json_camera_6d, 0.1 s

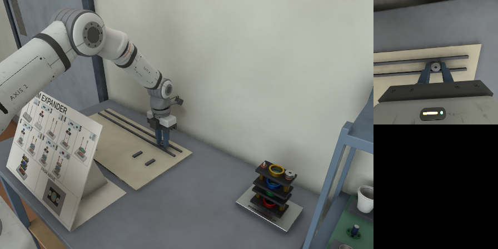R -93 66 1077, 0 86 51, 74 34 -58, 27. Base. Camera 629, 0 -86 -51
{"arm": {"position": [-0.093, 0.066, 1.077], "rotation": [0.669, -0.374, 0.642, 0.743, 0.340, -0.576], "gripper": 0.027}, "base": [0.000, 0.000, 0.000]}

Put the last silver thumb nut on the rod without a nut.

{"arm": {"position": [-0.093, 0.066, 1.077], "rotation": [0.669, -0.375, 0.642, 0.743, 0.340, -0.576], "gripper": 0.000}, "base": [0.000, 0.000, 0.000]}
